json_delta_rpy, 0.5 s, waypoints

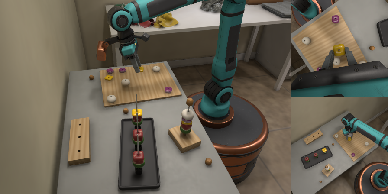R 514 284 135, -30 -1 -95, -1 100 0, 35. Camera 397 1142 660, 8 -78 -63, -100 -9 0

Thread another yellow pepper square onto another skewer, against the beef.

{"arm": {"position": {"x": -3.9, "y": 127.6, "z": 55.0}, "rotation": {"roll": 0.5, "pitch": 0.4, "yaw": 3.7}, "grip": 0.27}}
